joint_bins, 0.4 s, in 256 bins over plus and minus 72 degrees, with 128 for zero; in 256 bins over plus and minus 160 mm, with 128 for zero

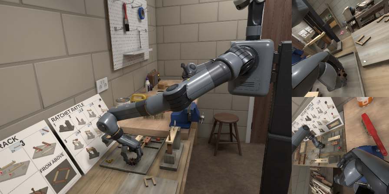R joints 47 65 -63 116 -70 46 -114, 367 31 210, -60 74 -29, 64 23 -73, 23, tips 17 27 123, 25 67 125, 6 67 124, -14 67 121. L joints 41 54 -49 54 95 -102 -144, 477 453 -14, -1 1 -100, 82 57 0, 23, tips 17 -26 123, 25 -65 124, 6 -67 124, -13 -40 61. Torso joints 767. Base. Camera -35 1103 538, 52 -81 -28, -85 -53 -5

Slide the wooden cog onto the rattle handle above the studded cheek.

128 128 128 128 128 128 128 63 128 128 128 128 128 128 128 128 128 128 128 128 126 136 130 141 132 126 134 23 128 127 128 128 128 128 128 128 128 128 127 125 128 128 128 128
